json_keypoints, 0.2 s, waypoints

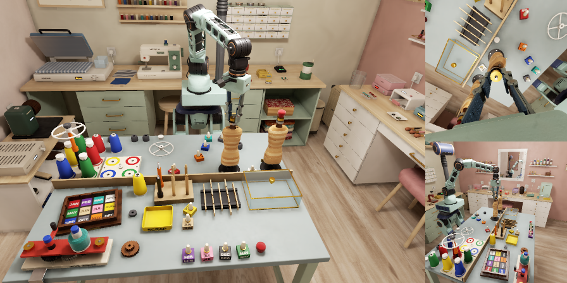R 569 117 1156, 0 0 -100, -65 -76 0, 28. Base. Camera 1508 -73 1683, -82 9 -57, 9 100 3
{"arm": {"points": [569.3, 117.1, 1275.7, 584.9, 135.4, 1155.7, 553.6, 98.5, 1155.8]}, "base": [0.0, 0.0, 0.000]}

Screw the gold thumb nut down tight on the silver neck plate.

{"arm": {"points": [569.3, 116.9, 1275.8, 587.2, 125.0, 1155.8, 551.1, 108.7, 1155.9]}}
